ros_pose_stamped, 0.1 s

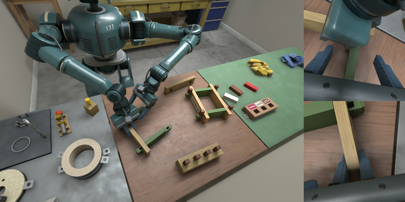R 588 86 30, 38 18 -90, 42 -91 -1, 17. L 501 117 72, 27 -55 -79, -90 -44 0, 80. Base. Camera 883 55 634, -59 22 -78, 25 97 8
right_pose: {position: {x: 0.5876, y: 0.0856, z: 0.0299}, orientation: {x: -0.953, y: -0.210, z: -0.212, w: 0.050}}
right_gripper: {position: 0.0174}
left_pose: {position: {x: 0.5013, y: 0.1169, z: 0.0721}, orientation: {x: 0.803, y: -0.501, z: 0.273, w: 0.170}}
left_gripper: {position: 0.0795}
base: {forward: 0.0000, left: 0.0000, turn_left: 0.000}

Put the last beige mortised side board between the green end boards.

right_pose: {position: {x: 0.5874, y: 0.0853, z: 0.0291}, orientation: {x: -0.954, y: -0.209, z: -0.208, w: 0.048}}
right_gripper: {position: 0.0003}
left_pose: {position: {x: 0.4834, y: 0.1518, z: 0.0943}, orientation: {x: 0.802, y: -0.510, z: 0.263, w: 0.168}}
